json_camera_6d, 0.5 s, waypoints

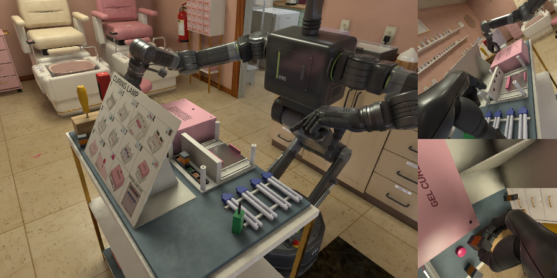R -300 -131 1087, -12 51 85, -53 70 -49, 15, tips 15 33 123, 23 64 125, 7 63 125, -10 42 56, -22 41 51. L 265 1 718, -39 66 64, 79 60 -14, 65, tips 15 9 124, 15 -99 126, 6 -43 74, -10 -40 66, -22 -39 60. Base. Camera 577, 2 -85 -53
{"right": {"position": [-0.300, -0.131, 1.087], "rotation": [0.841, 0.510, -0.180, -0.526, 0.696, -0.489], "gripper": 0.015, "thumb": [0.015, 0.033, 0.123], "index": [0.023, 0.064, 0.125], "middle": [0.007, 0.063, 0.125], "ring": [-0.010, 0.042, 0.056], "little": [-0.022, 0.041, 0.051]}, "left": {"position": [0.265, 0.001, 0.718], "rotation": [0.475, -0.455, 0.753, 0.790, 0.597, -0.137], "gripper": 0.065, "thumb": [0.015, 0.009, 0.124], "index": [0.015, -0.099, 0.126], "middle": [0.006, -0.043, 0.074], "ring": [-0.010, -0.040, 0.066], "little": [-0.022, -0.039, 0.060]}, "base": [0.000, 0.000, 0.000]}

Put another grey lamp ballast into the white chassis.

{"right": {"position": [-0.242, -0.179, 1.022], "rotation": [0.809, 0.544, -0.225, -0.577, 0.659, -0.483], "gripper": 0.001, "thumb": [0.018, 0.055, 0.115], "index": [0.021, 0.050, 0.121], "middle": [0.006, 0.050, 0.120], "ring": [-0.011, 0.043, 0.055], "little": [-0.022, 0.041, 0.051]}, "left": {"position": [0.265, 0.001, 0.718], "rotation": [0.475, -0.455, 0.753, 0.790, 0.598, -0.137], "gripper": 0.064, "thumb": [0.015, 0.009, 0.124], "index": [0.015, -0.102, 0.125], "middle": [0.006, -0.044, 0.073], "ring": [-0.010, -0.040, 0.066], "little": [-0.021, -0.039, 0.060]}, "base": [0.000, 0.000, 0.000]}
